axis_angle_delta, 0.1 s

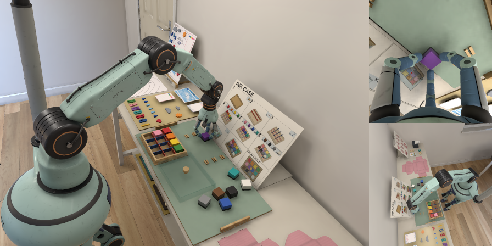R 581 142 39, 0 1 -100, -30 95 1, 42, tips 0 -28 147, 25 15 146, -25 15 147. Base. Camera 12 -705 836, 38 71 -59, 90 -44 4

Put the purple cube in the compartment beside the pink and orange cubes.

position: 0.0 0.0 0.1; gripper: 2.5; thumb: 0.0 0.5 0.0; index: -0.3 -0.1 0.0; middle: 0.4 -0.3 0.0
base: 0.0 0.0 0.0
